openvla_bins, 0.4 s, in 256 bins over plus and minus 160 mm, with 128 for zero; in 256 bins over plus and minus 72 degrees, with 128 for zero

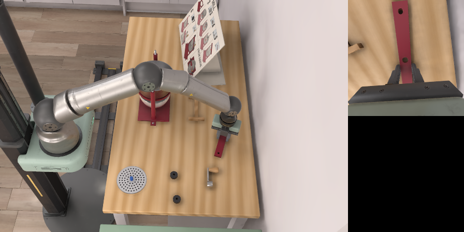R 210 90 1570, -3 57 82, 95 26 -15, 29. Base. Camera 1350, 3 -57 -82

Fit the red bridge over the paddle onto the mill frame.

122 111 111 128 128 128 0 128 128 128
